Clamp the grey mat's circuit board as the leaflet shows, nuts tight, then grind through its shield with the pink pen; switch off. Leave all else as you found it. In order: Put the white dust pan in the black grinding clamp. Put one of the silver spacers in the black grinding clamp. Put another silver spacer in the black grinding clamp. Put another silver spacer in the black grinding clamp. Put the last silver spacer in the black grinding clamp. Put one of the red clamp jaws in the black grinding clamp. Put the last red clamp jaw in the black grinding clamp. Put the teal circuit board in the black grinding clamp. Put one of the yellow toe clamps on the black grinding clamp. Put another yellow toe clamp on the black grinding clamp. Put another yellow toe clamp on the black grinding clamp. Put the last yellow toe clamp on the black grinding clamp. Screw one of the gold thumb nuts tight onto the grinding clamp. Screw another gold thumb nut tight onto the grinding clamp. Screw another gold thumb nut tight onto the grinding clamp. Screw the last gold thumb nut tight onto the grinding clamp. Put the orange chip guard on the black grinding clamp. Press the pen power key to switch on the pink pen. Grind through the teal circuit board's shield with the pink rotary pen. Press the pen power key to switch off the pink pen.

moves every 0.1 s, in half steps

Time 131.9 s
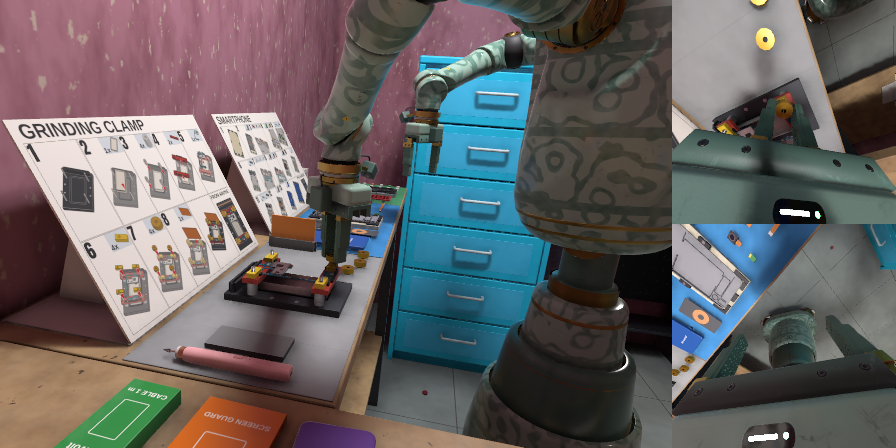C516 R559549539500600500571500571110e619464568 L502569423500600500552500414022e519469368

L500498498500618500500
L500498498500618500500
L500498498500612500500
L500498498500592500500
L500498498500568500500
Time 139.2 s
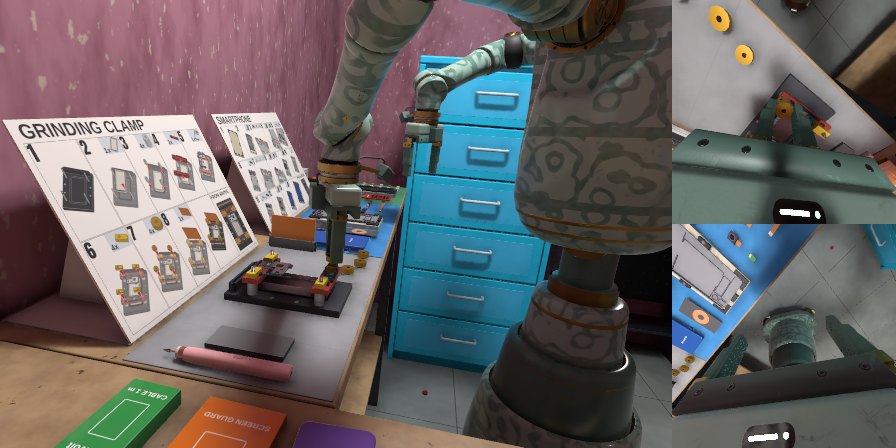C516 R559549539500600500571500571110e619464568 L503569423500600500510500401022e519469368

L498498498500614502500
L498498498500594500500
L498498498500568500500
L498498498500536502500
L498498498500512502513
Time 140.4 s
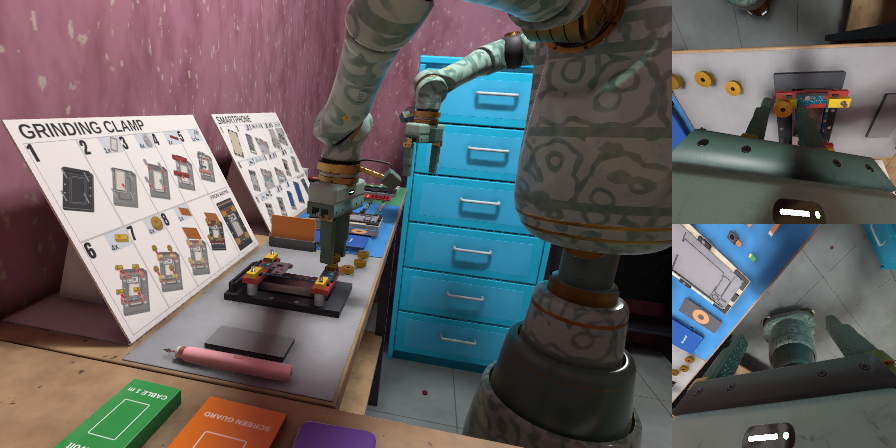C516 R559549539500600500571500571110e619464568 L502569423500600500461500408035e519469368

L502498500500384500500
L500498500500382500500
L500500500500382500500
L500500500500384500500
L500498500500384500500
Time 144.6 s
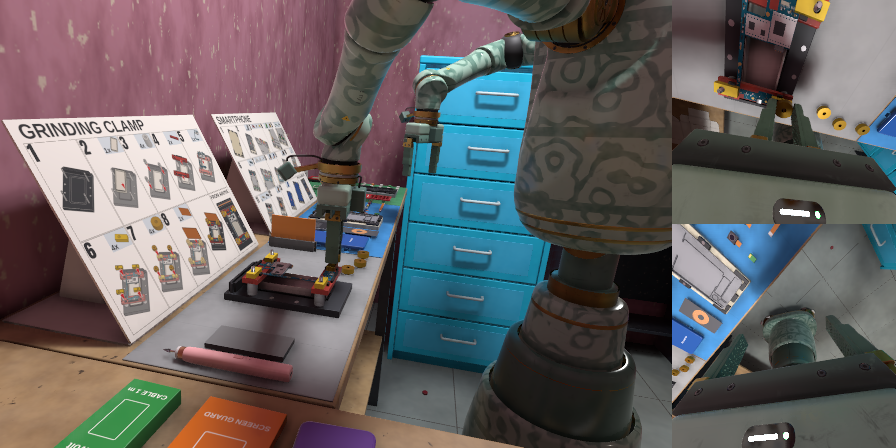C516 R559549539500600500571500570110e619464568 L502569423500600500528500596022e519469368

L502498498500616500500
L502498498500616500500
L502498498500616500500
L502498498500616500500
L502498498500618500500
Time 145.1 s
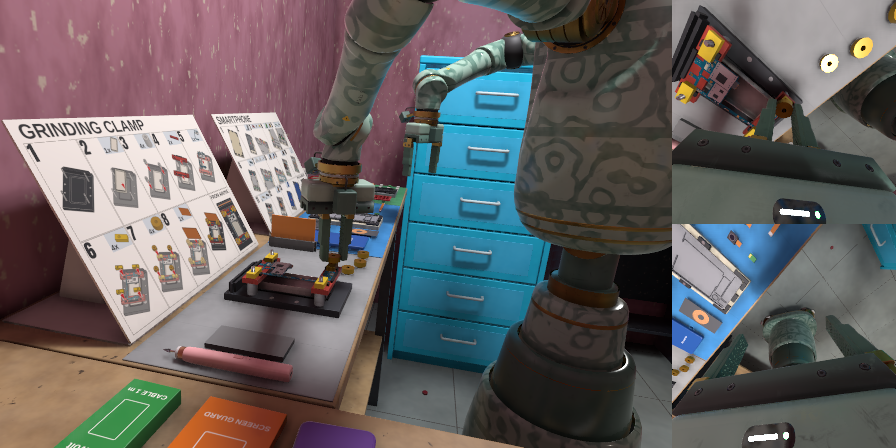C516 R559549539500600500571500571110e619464568 L502569423500600501598500519022e519469368

L500498498500616500500
L500498498500616500500
L500498498500618500500
L500498498500618500500
L500498498500620500500
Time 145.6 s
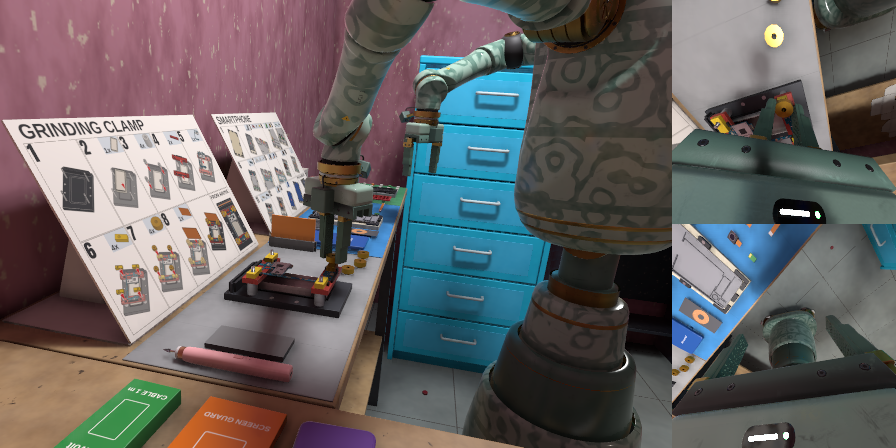C516 R559549539500600500571500571110e619464568 L502569423500600501563500423024e518469368

L502498500500616500490
L502498500500594500500
L502498498500566500500
L502498498500536500500
L502498498498514500500
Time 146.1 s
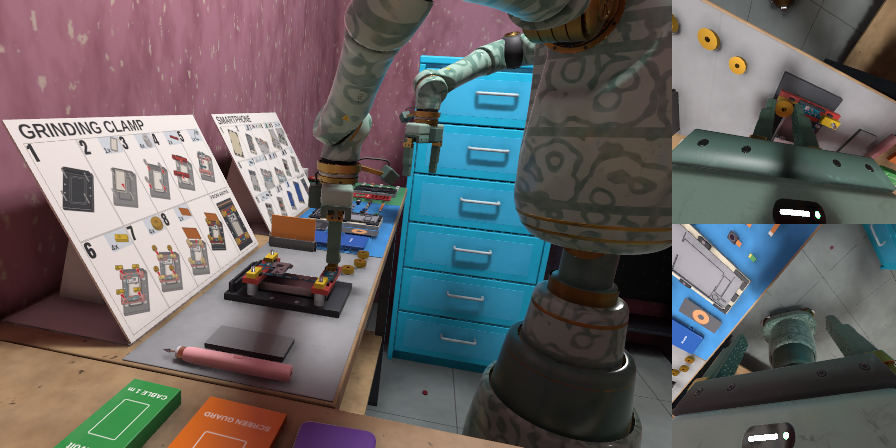C516 R559549539500600500571500571110e619464568 L502569423500600501495501400024e518468368

hold
hold
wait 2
L502498498500502500510
L502498498500502500507
hold
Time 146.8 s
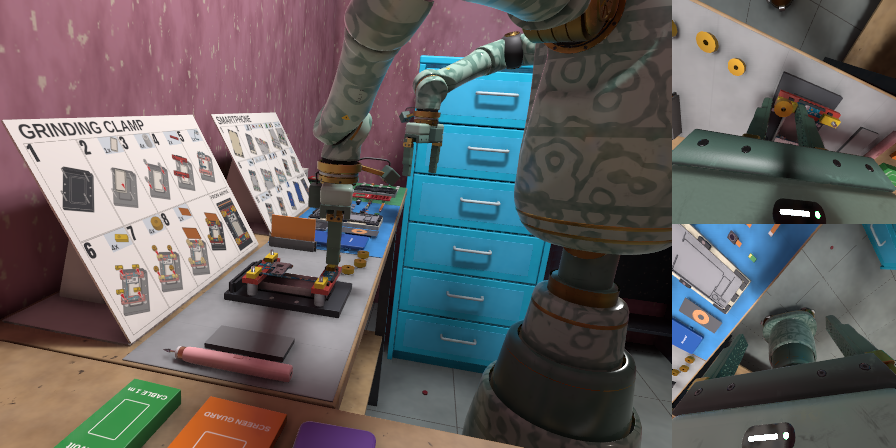C516 R559549539500600500571500571110e619464568 L502569423500600501493501400031e518468368

hold
L500494500500496500500
L500480502500492500500
L505472508500470500500
L511472521500438500500
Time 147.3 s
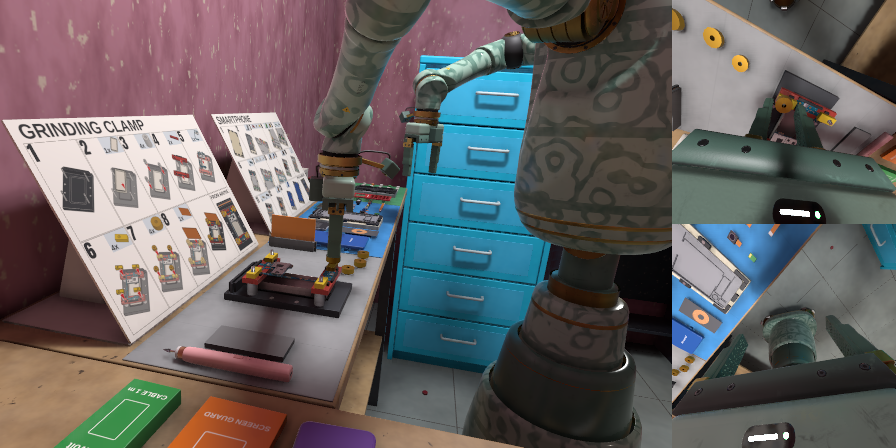C516 R559549539500600500571500571110e619464568 L503565423500600500504500400031e518466368

L516480535500412500500
L521488543500400500500
L523494547500396500500
L525500548500394500500
L523504547500394500506e497560516
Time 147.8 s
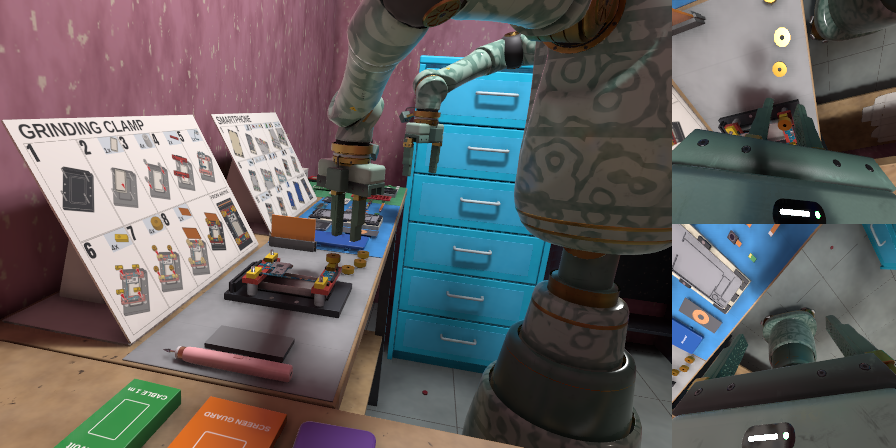C516 R559549539500600500571500571110e619464568 L508563434500600500581500442031e518476370

L523506547500394500500
L523510547500396500500
L523514545500396500500
L523518543498394500500
L521524541498394500500
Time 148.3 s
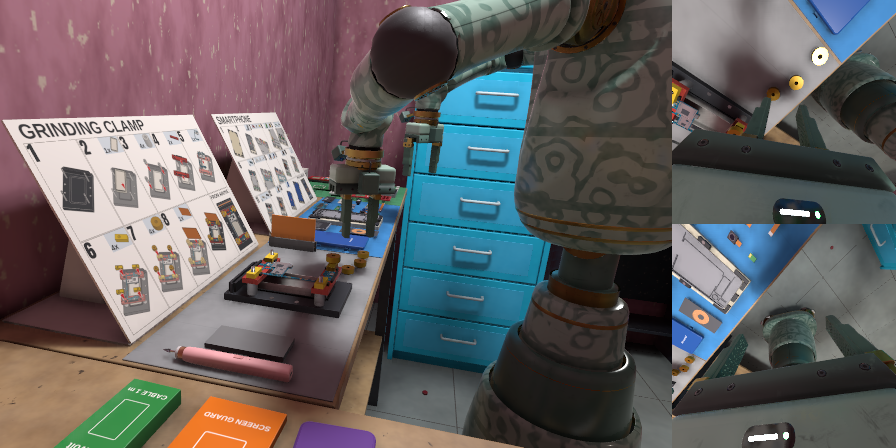C516 R559549539500600500571500571110e619464568 L514566447501600500593499536037e519494376

L516528533500406502500
L511530519500426502500
L507528508500452500500
L502522502500480500500e502510504
L502514500e496498502
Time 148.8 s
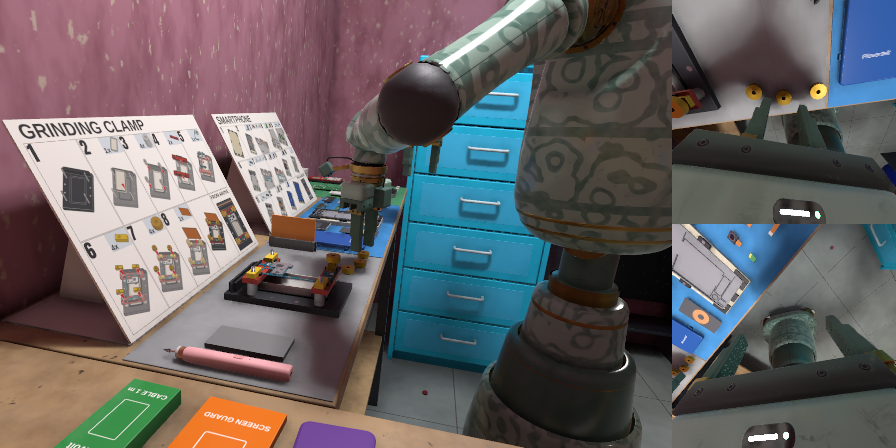C516 R559549539500600500571500571110e619464568 L517573451501600500558500582037e522505380

L500506500500500502500
hold
hold
hold
hold
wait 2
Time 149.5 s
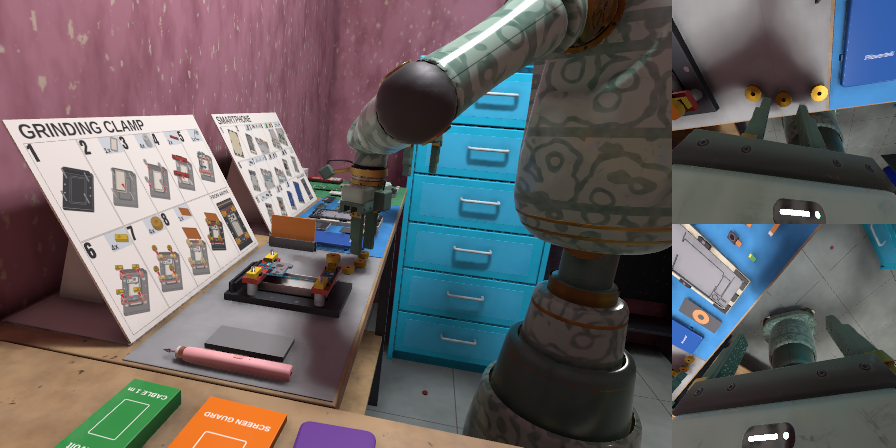C516 R559549539500600500571500571110e619464568 L517574452500600500558500582037e522505381

L498514500
L496528500
L498530498
L502524498
L502516500
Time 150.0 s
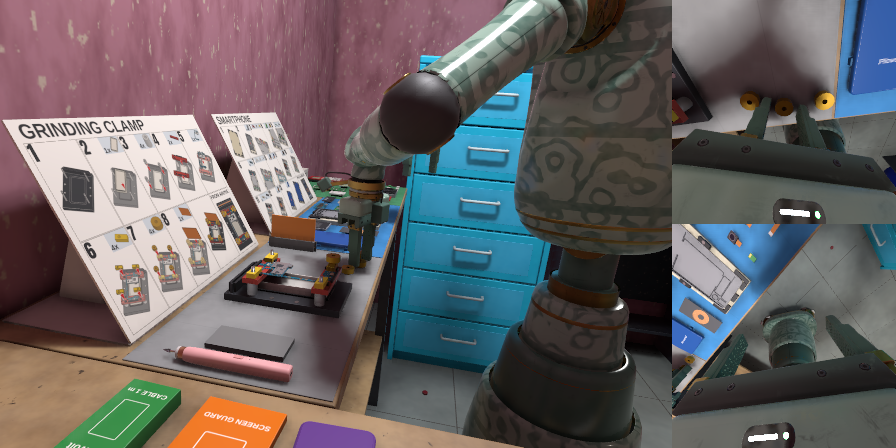C516 R559549539500600500571500571110e619464568 L516581452500600500558500582037e523508381

L500510500
hold
hold
L500498500502500500479
hold
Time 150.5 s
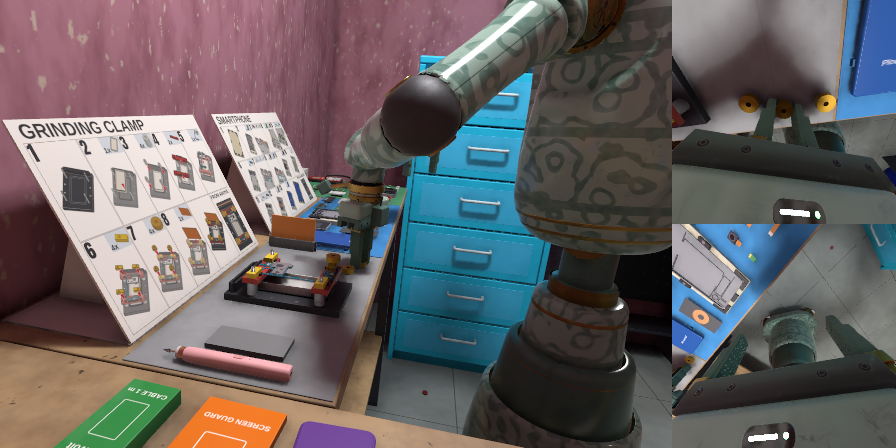C516 R559549539500600500571500571110e619464568 L516582452500600501558499582023e524508381

hold
hold
hold
L502500500500500500490
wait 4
L500492500500494500500
L498482498500486500500
L494470496500464500500
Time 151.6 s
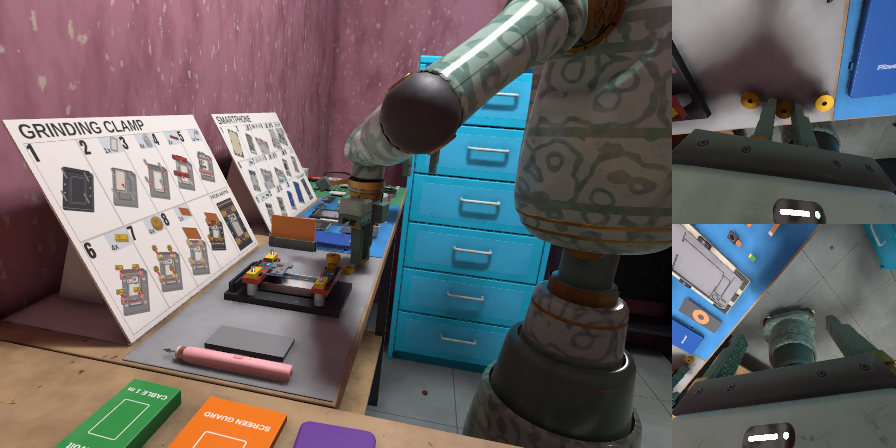C516 R559549539500600500571500571110e619464568 L516579451500600501551499586022e523508381

L485460491498442500500e493480490
L473456484498420500500e491472487
L460456477500406500500
L454462473500400500500
L450466469500398500500
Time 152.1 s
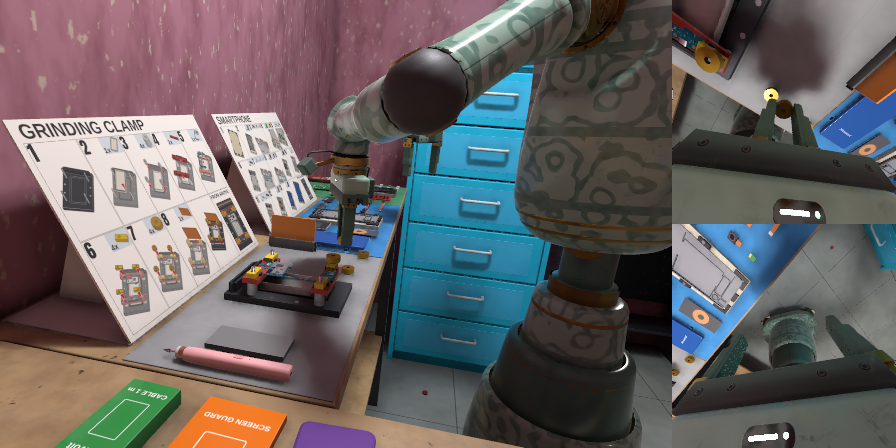C516 R559549539500600500571500571110e619464568 L506568446500600501471499596022e523502377

L446470470500398500500e499480484
L446474468498398500500e497482488
L444478468498398500500e501490492
L444482466500398500500e501488492
L442486466500398500500e500494496
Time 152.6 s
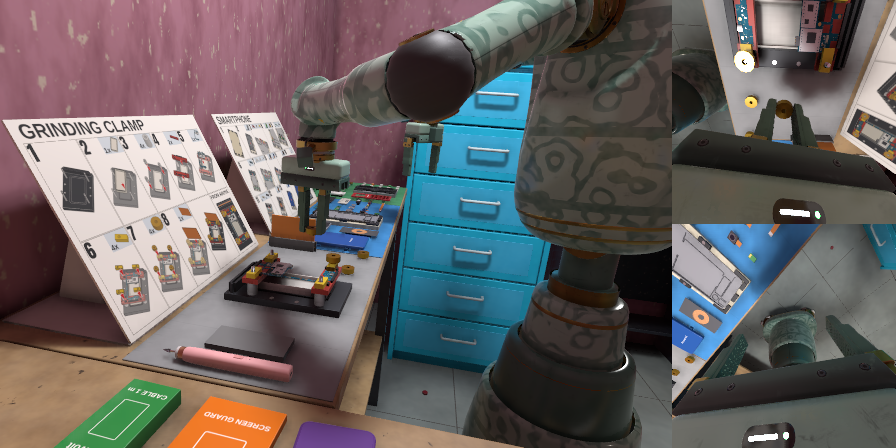C516 R559549539500600500571500571110e619464568 L491562437500600501405500531022e523498373

L440490466498400500500e496494500
L442494468498400500500e498502504
L444498468498402500500
L458510473500418500500
L473518484500440502500
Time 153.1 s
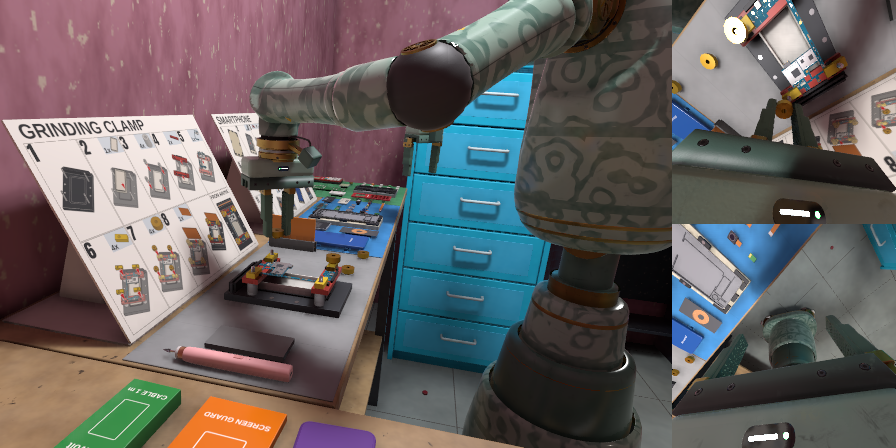C516 R559549539500600500571500571110e619464568 L477563429501600501414501449022e523500375

L487518493498468502500
L496516498
hold
L502502500500500500500
hold
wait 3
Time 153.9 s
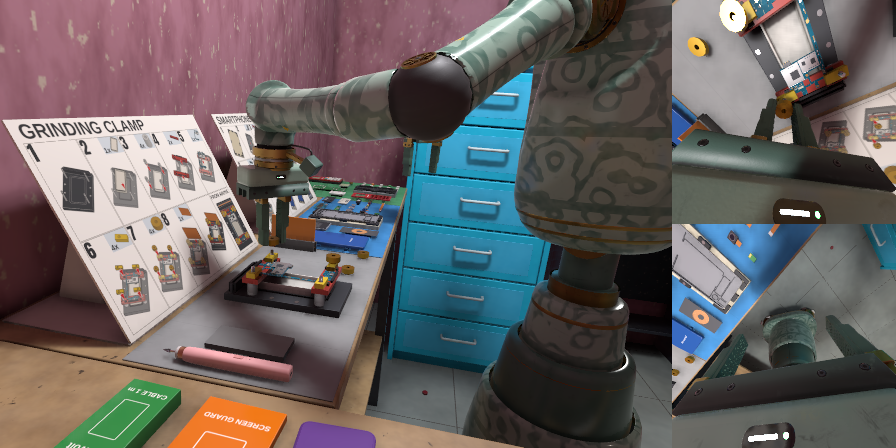C516 R559549539500600500571500571110e619464568 L476566429500600500419500441022e524503376

hold
L502502498
L502506496
L502508496
L502510500
L500510500
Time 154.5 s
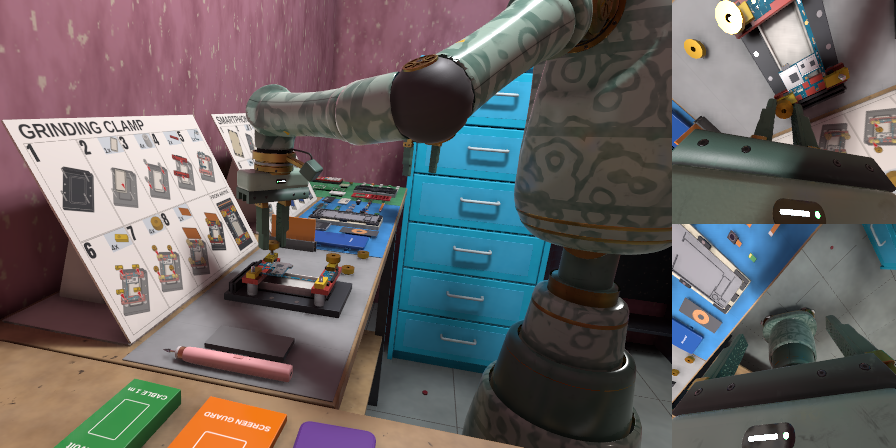C516 R559549539500600500571500571110e619464568 L476568429500600500419500441022e525504376

L500508500
hold
L500502500
L500502500500500502500
hold
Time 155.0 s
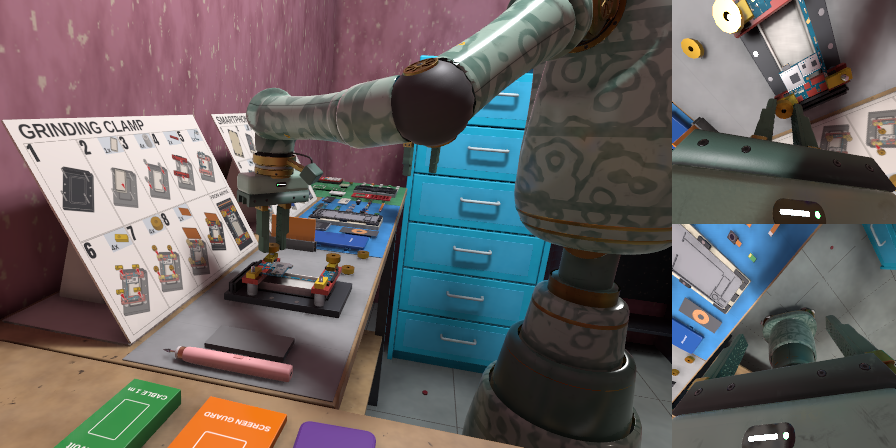C516 R559549539500600500571500571110e619464568 L476568429500600500419500441022e525505376

hold
L500502500500550500500e487476493
L500502500500600500500
L500502498500618500500
L500502498500618500500
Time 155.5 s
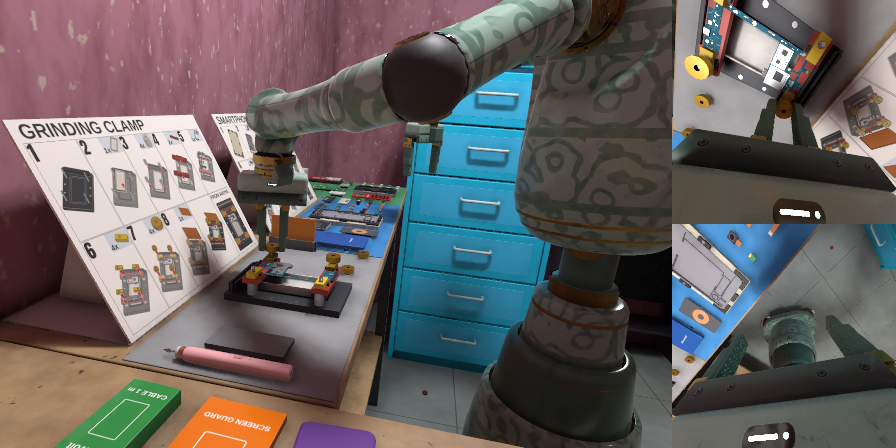C516 R559549539500600500571500571110e619464568 L476568429500600500400500507022e522498375

L500502498500618500500
L500502500500618500500
L500500500500620500500
L500500498500620500500
L502500498500618500500
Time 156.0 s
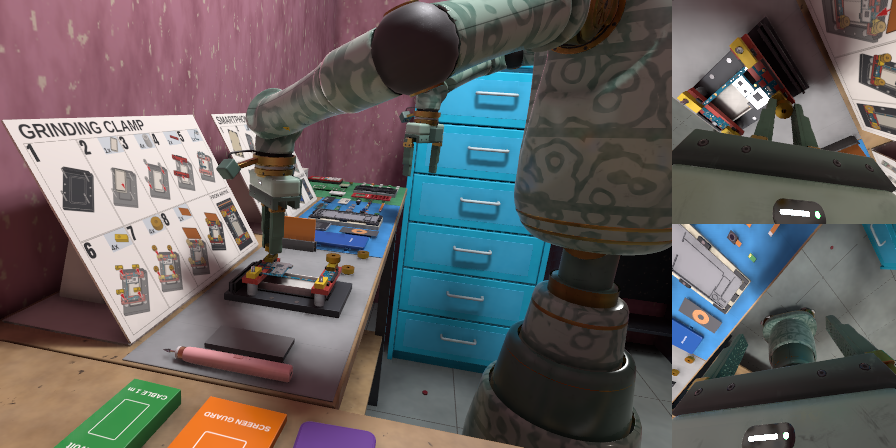C516 R559549539500600500571500570110e619464568 L476569429500600500462500593022e518491375

L502500498500618500500
L502500498500620500500
L502500498500618500500
L502500498500618500500
L500500498500620500500
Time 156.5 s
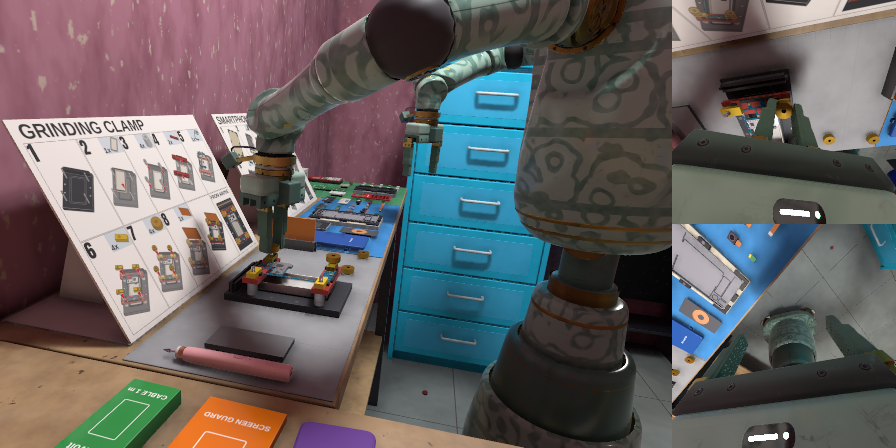C516 R559549539500600500571500571110e619464568 L476569429500600500567500574022e517487375

L500500498500618500500
L500500498500618500500
L500498496500618500500
L500498496500620500500
L500498496500618500500
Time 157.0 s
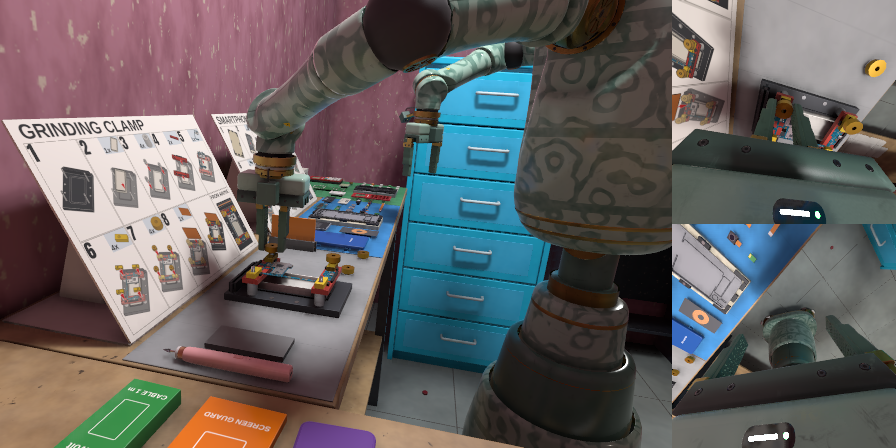C516 R559549539500600500571500571110e619464568 L476569429500600501596500473022e516485375

L500498496500618500500
L500498496498618500500
L500498496498616500500
L500498496500594500500
L500498496500568500500
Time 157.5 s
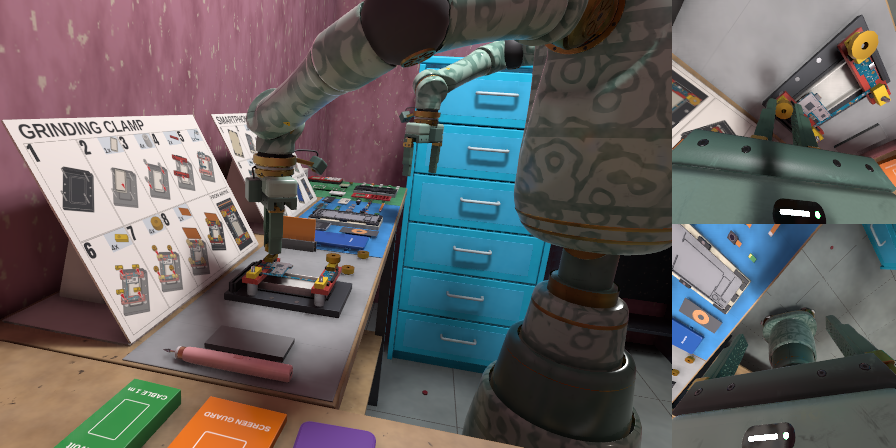C516 R559549539500600500571500571110e619464568 L476569429500600501531501405022e515483375

L500498496498536500500
L498498498500512500513
hold
hold
hold
L502498500
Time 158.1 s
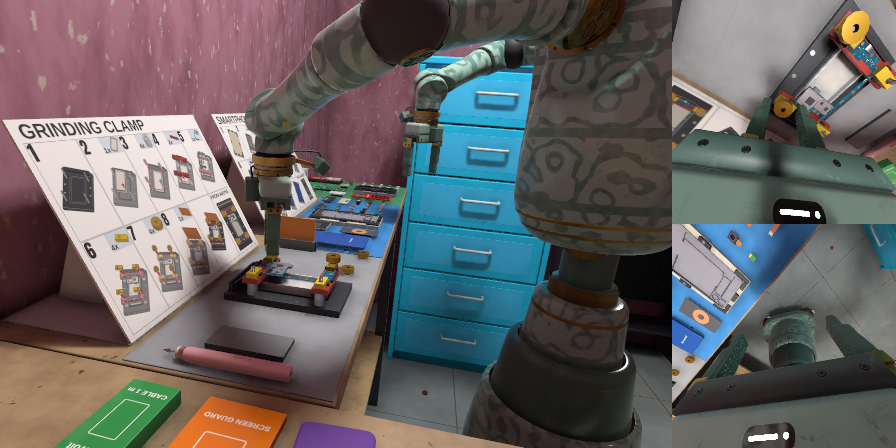C516 R559549539500600500571500571110e619464568 L476569429500600501521501402035e515483376

hold
hold
hold
L500500500498452500500
L500500500498402500500
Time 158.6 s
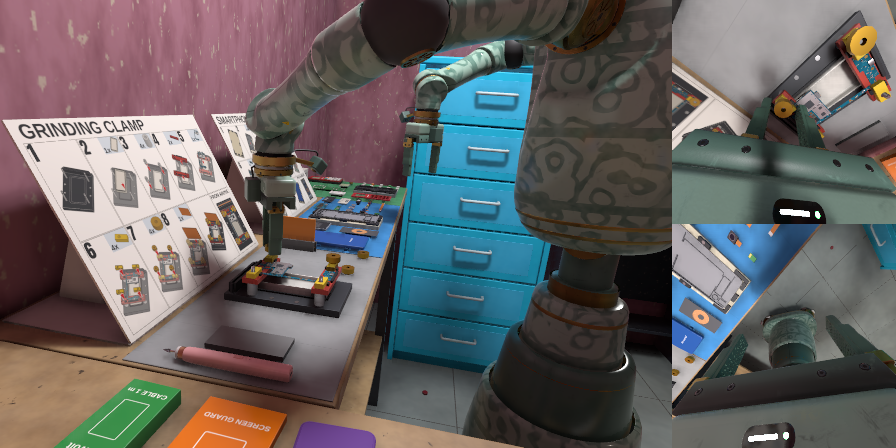C516 R559549539500600500571500571110e619464568 L476569429500600500544500410035e515484376

L500500500500384500500
L502498500500384500500
L502498500500382500500
L500498500500384502500
L500500500500384502500
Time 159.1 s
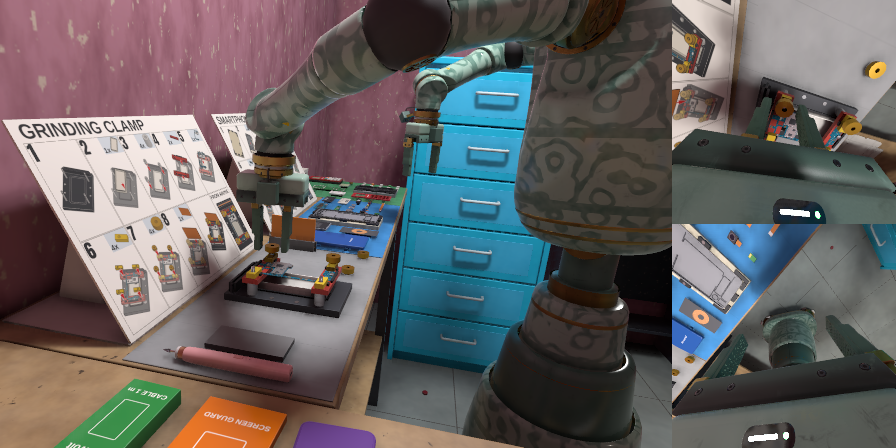C516 R559549539500600500571500571110e619464568 L476569429500600500600500498035e516485375

L502500500500382500500
L502500500500382500500
L500498500500384500500e508516497
L502498500500384500500
L502500498500384500500
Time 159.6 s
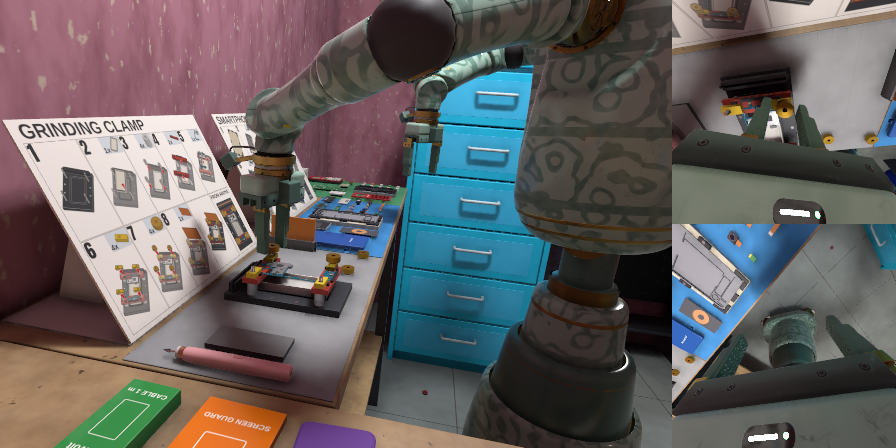C516 R559549539500600500571500571110e619464568 L476568429500600501547499588035e517488375

L500500500500384500500
L500500500498382500500
L502500500498384500500
L500498500500384500500
L502498500500382500500
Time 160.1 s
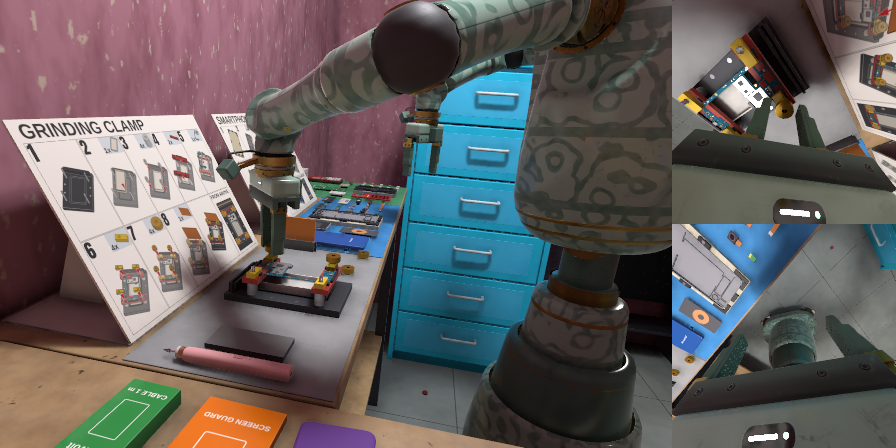C516 R559549539500600500571500571110e619464568 L476568429500600501443500582035e519491374

L500500500500382500500
L502500500500384500500
L502500500498384500500
L500498500498382500500
L500500500500384500500e516534503
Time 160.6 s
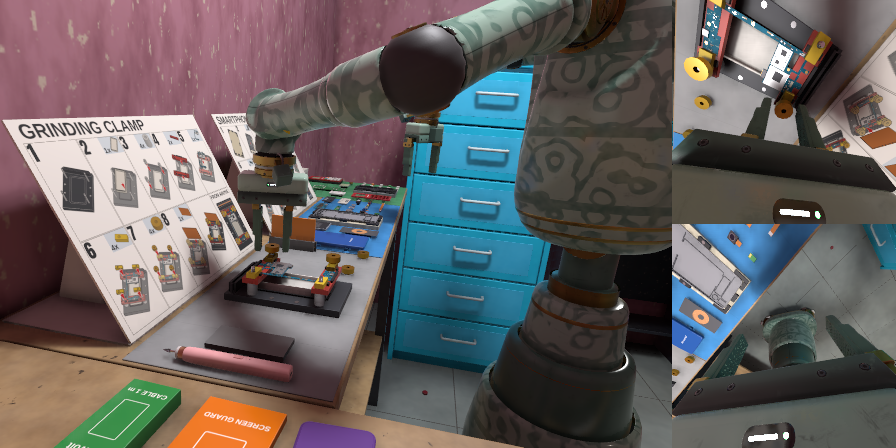C516 R559549539500600500571500571110e619464568 L476568429500600500401500486035e521496375

L502500500500384500500
L502500500500386500500
L500498500500408500500
L502500500500434500500
L502500500500464500500
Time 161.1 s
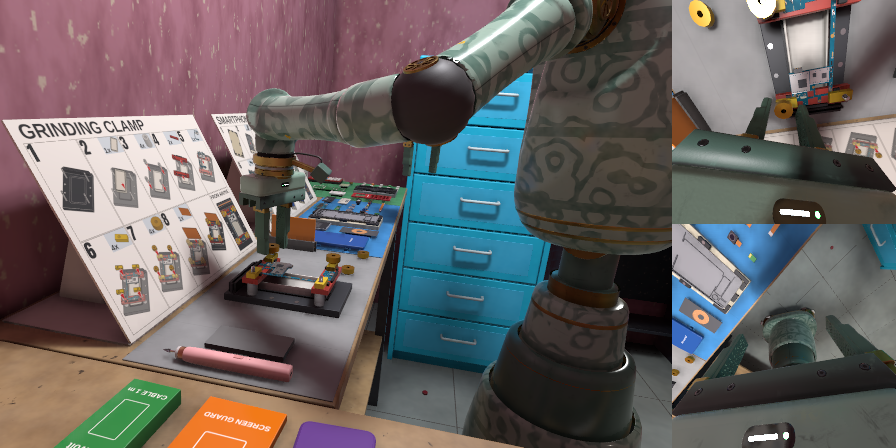C516 R559549539500600500571500571110e619464568 L476569429500600501444500417035e525504376

L500498500500488500481
hold
hold
hold
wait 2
L500500500500550500490
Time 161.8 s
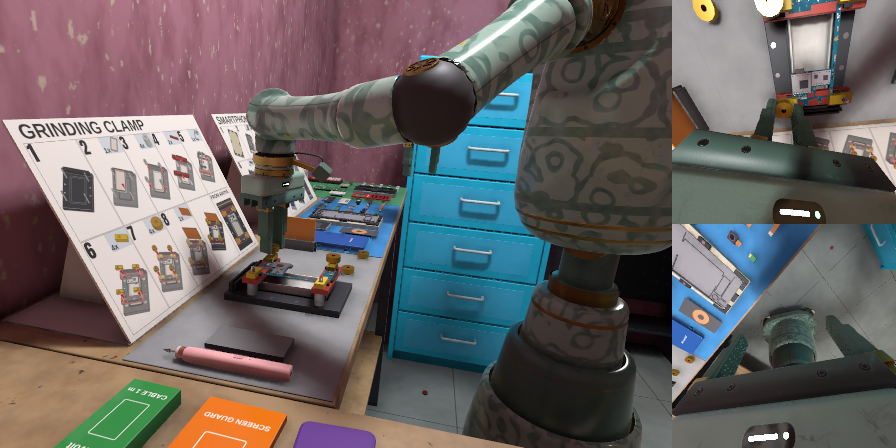C516 R559549539500600500571500571110e619464568 L476568429500600501446501416023e525505376

L500500498500598500500
L500500498500616500500
L500500498500618500500
L500500498500616502500
L500500498500616502500
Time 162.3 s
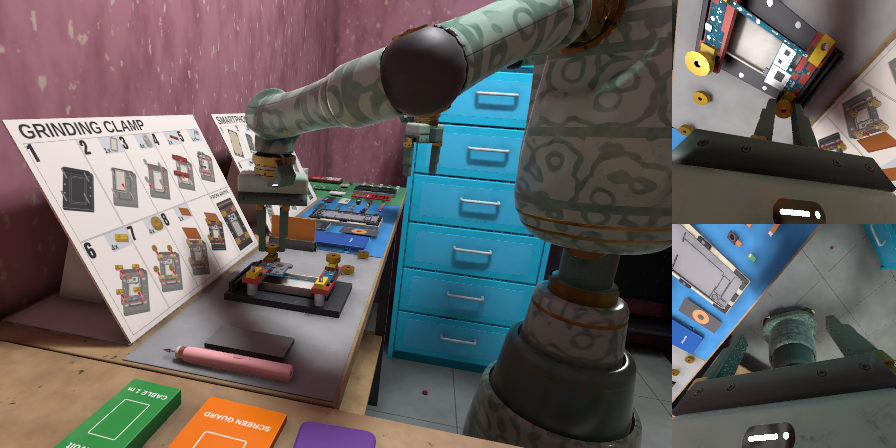C516 R559549539500600500571500571110e619464568 L476569429500600501400500502022e521496374

L500500500500616500500
L500498500500616500500
L500498498500618502500
L502498498500618502500
L502498498500618502500
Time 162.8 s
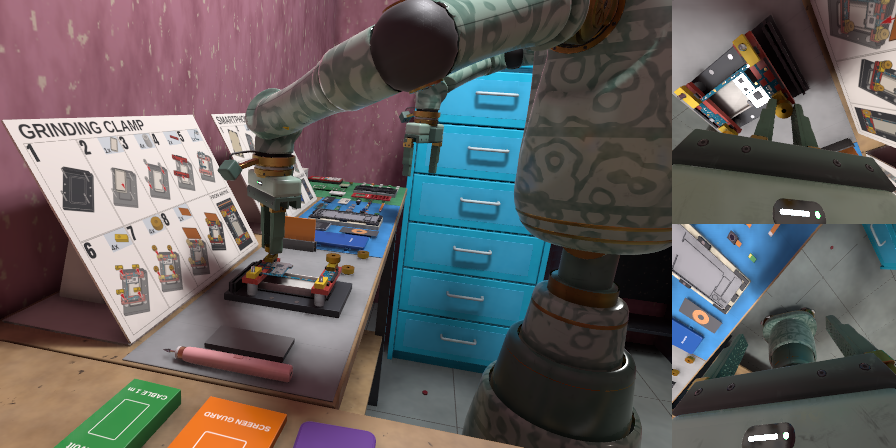C516 R559549539500600500571500571110e619464568 L476569429500600500457500590022e518490375

L502498498500616500500
L502498498500616500500
L502498498500616500500
L502498498500616500500
L502498498500616500500
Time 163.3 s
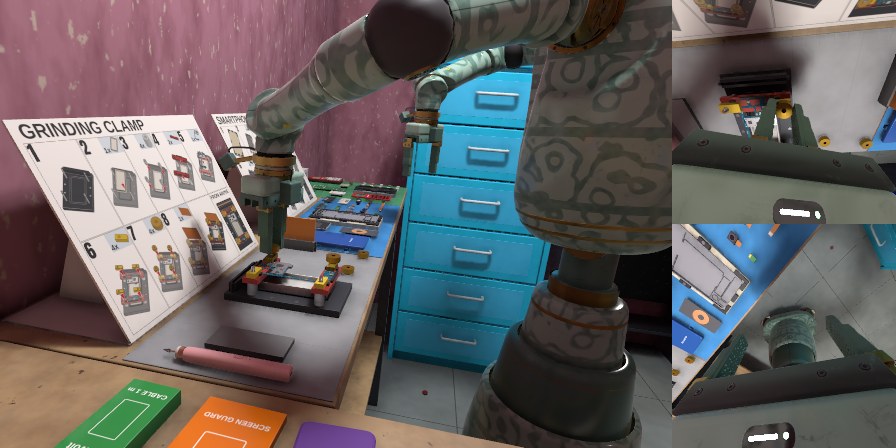C516 R559549539500600500571500571110e619464568 L476569429500600500560500580022e517487375

L500498498500618500500
L500498496500618500500
L500498496500616500500
L500498496500616500500
L500498496500616500500
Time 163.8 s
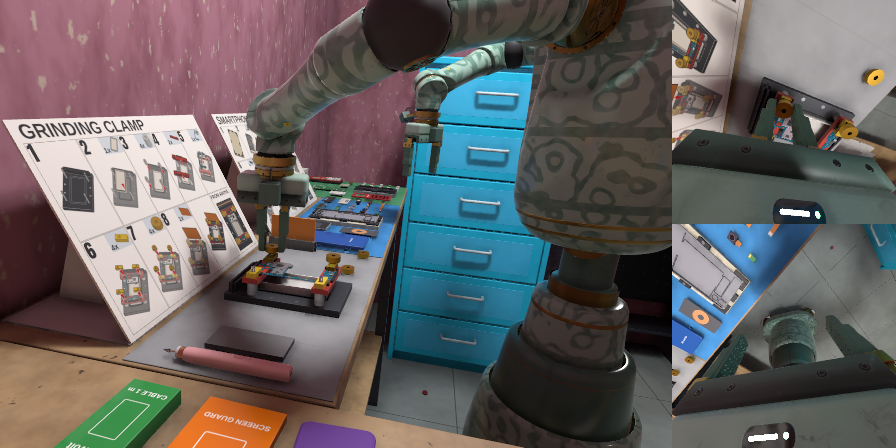C516 R559549539500600500571500571110e619464568 L476569429500600500598500482022e516485375

L500498496500618500500
L500498496500618500500
L500498496500612500500
L500498496500592500500
L500498496500566500500
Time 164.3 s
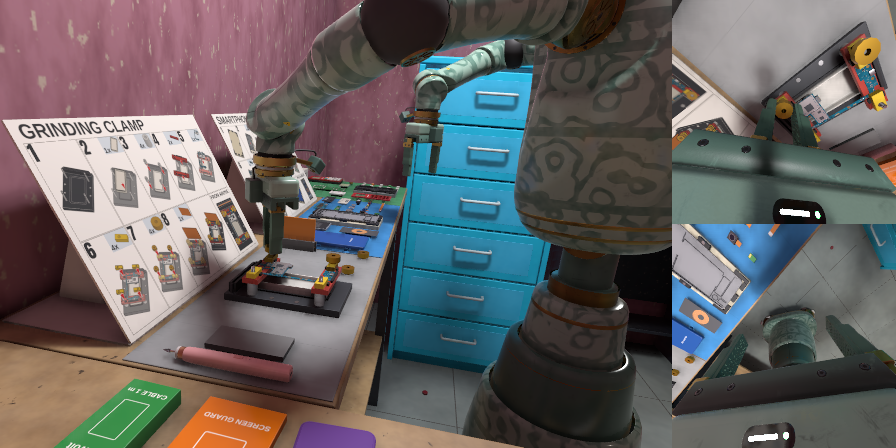C516 R559549539500600500571500571110e619464568 L476569429500600501536500407022e515483376

L498498496500536500500
L498498498500512500513
hold
hold
hold
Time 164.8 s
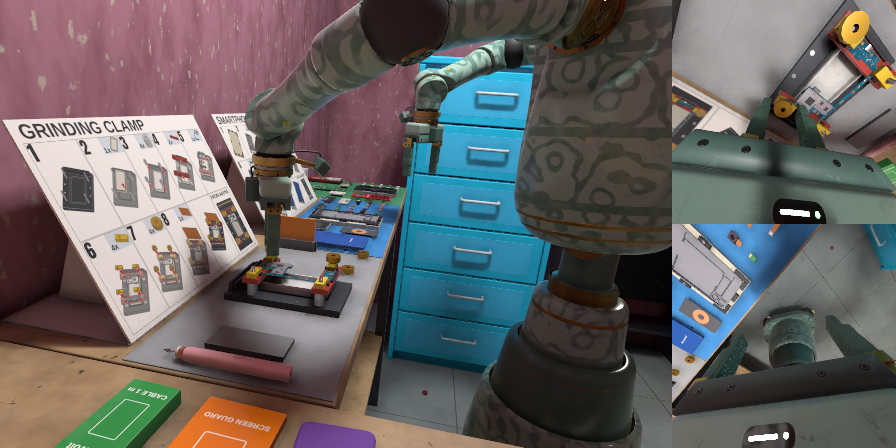C516 R559549539500600500571500571110e619464568 L476569429500600500520500402035e515483376

L502498500
hold
hold
hold
L500498500500452500500
L500498500500402500500
